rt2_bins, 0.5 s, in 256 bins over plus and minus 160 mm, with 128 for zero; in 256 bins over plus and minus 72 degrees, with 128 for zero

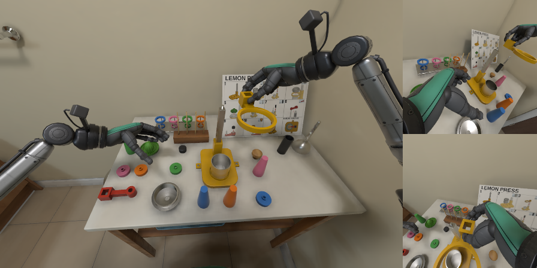R 540 -184 308, -3 65 -76, 100 -1 -5, 30, tips 14 24 124, 24 68 125, 6 69 125, -10 43 55, -22 42 51. L 458 100 188, -29 -77 -57, -94 34 2, 88, tips 16 5 125, 21 -97 126, 4 -98 126, -12 -99 122, -27 -97 106. Base. Camera 151 -7 522, 73 -7 -68, -8 -100 1

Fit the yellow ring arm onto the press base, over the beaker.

0 139 177 132 129 129 125 216 129 128 128 128 128 128 128 128 128 128 128 128 128 128 128 128 128 128 128 128 128 22 128 128 128 128 128 128 128 128 128 128 128 128 128 128 128 128 128 128
